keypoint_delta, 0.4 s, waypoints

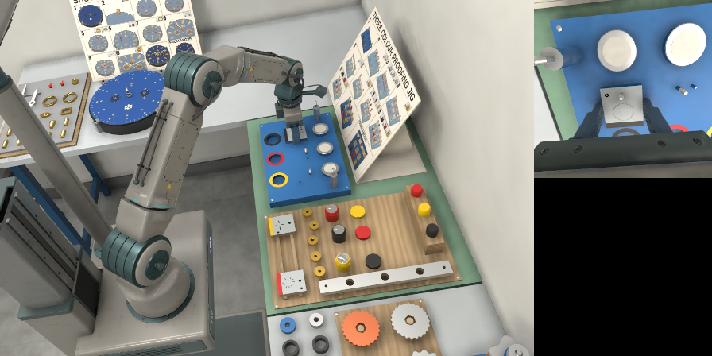R -61 1005 1033, 0 100 0, 10 0 -100, 55. Base. Camera 1037, -11 75 65, 99 14 0

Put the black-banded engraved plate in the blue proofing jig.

R500500500499500515502500485 B500500500
